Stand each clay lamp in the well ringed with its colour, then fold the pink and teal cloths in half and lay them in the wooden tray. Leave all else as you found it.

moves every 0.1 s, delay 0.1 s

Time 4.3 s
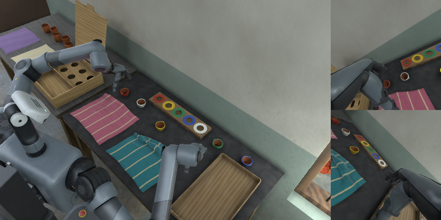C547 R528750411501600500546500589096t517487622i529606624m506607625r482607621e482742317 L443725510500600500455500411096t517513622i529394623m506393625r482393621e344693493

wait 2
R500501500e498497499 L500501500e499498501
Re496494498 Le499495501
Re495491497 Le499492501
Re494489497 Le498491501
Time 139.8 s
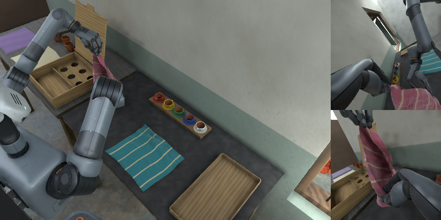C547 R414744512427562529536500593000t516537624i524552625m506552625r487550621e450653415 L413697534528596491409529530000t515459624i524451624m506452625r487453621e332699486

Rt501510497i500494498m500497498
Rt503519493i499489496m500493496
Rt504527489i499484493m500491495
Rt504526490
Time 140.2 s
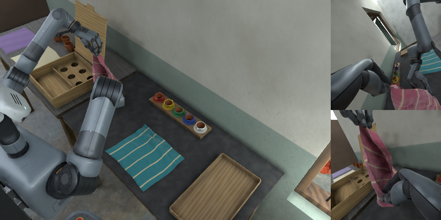C547 R414744512427562529536500593000t516539624i524551625m506550625r487547621e450653415 L413697534528596491409529530000t515459624i524451624m506452625r487453621e332699486

hold
hold
hold
hold
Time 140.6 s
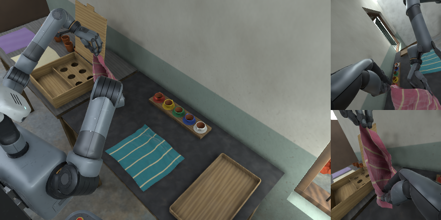C547 R414744512427562529536500593000t515540624i524551625m506550626r487547621e450653415 L413697534528596491409529530000t515459624i524451624m506452625r487453621e332699486

hold
hold
hold
hold
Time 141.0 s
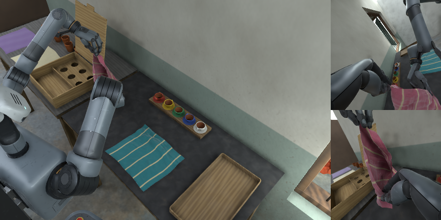C547 R414744512427562529536500593000t515540624i524551625m506550626r487547621e450653415 L413697534528596491409529530000t515459624i524451624m506452625r487453621e332699486

hold
hold
hold
hold
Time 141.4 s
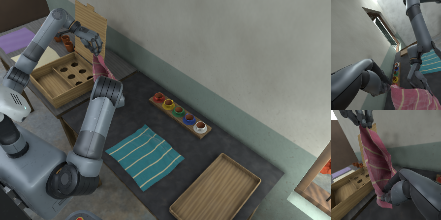C547 R414744512427562529536500593000t515540624i524551625m506550626r487547621e450653415 L413697534528596491409529530000t515459624i524451624m506452625r487453621e332699486

hold
R503497500496497500500 L501501501499498500500
R507494500493494500500 L501503502499495500500
R510492500491493499500 L502504502499493500500e490501499
R510492500490493499500 L503503502499492500500e491502499
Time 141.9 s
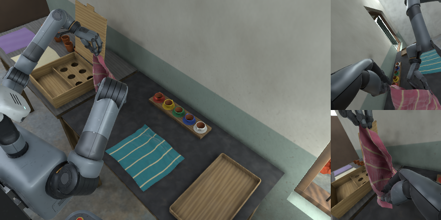C547 R415743512426563522532505595000t515540624i524550625m506550626r487547621e457654414 L413698534528596491408529526000t515459624i524451624m506452625r487453621e331700486

R511491501491493498500 L502504502498492500500
R513490501491493496500 L502505503498491500500
R516488501492494495500 L502505504498490500500
R515488500492494495500 L502505503498490500500
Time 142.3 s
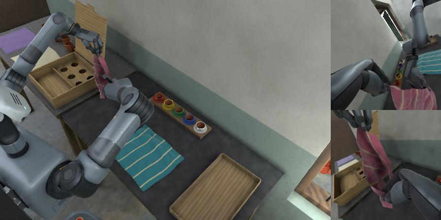C547 R420739512427568505523518596000t515541624i524551625m506550626r487547621e476666408 L414700536529596493405529514000t515459624i524451624m506452625r487453621e327701486

R513488499492494494500 L501505503498490500500
R512487499493495492500 L501506503498489500500
R513487499495497491500 L502505503498489500500
R514485498496498490500 L503505503498489500500
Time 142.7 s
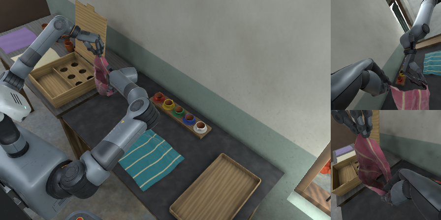C547 R427735512434575491518527595000t515541624i524551625m506551626r487547621e479671408 L415702538530595494404529497000t515459624i524451624m506452625r487453621e324703485

R515483496497499489500 L503504502499489499500
R517481496499501488500m500488494 L503505501499488499500
R518479494501503487500 L503504499498489499500
R519478493502504487500i498479492 L504503498498489499500
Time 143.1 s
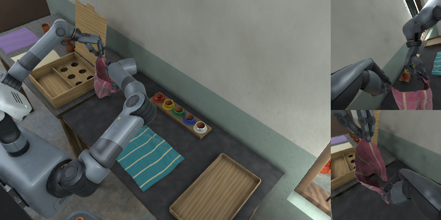C547 R433731512447584487521528593000t516544623i524556627m506554628r487547621e476666408 L416706541531595496407530480000t515459624i524451625m506453625r487453621e320705484

R519478493504505487500t503517492 L504502499499489500500e493499498
R518478493505507487500 L504503500499489500500
R515486494506509487500 L503504502498489499500
R512490498507509487500 L500508505498488499500
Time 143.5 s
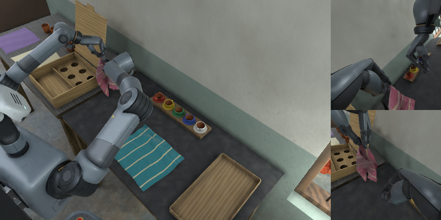C547 R442723510464593495534518592000t516547622i524553626m506550626r487547621e474655403 L418707541532595499411530464000t515459624i524451625m506453625r487453621e318706483

R511491499507510488500 L500507506498489499500
R511489498508511489500t501496501i500498499m500502499r500504500e482476491 L501505504499490498500
R511489496510511489500 L502505502499490499500
R512490496510512490500m500501499e491487492 L502504502499491499500
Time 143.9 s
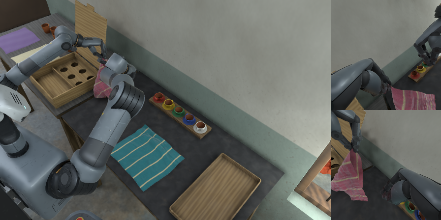C547 R448719510482598510550500587000t516546623i524553626m506550626r487548621e467644399 L419710543534594502419530449000t516459624i524451625m506453625r487453621e316707482

R512492497510512492500t500500499e501497494 L503504503499491499500
R511493498510512492500t500500499e501498496 L503505503499492499500
R510493498509511493500 L503504503499493499500
R507494498509510494500t501502499i500499499m500499499e501501500 L501503502499494499500
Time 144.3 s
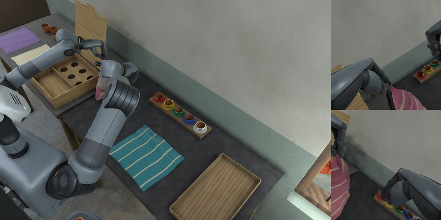C547 R453715509499596527563480575000t516542623i524552625m506551625r487551621e465641396 L419712544534594505427530438000t516459624i524451625m506453624r487453621e315708482

R504497498t501503499i500499499e503503501 L500502500499496499500
R502499499502502499500
Rt500503499
Ri500500499
